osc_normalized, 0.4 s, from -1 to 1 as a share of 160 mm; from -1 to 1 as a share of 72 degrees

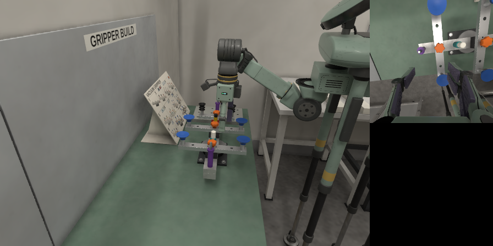R 524 350 266, 0 1 -100, 5 -100 0, 74. Base. Camera 389 1102 644, 31 -84 -45, -94 -35 -1

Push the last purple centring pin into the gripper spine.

[-0.156, -0.189, 0.025, 0.000, 0.000, 0.000, -0.33, 0.000, 0.000, 0.000]
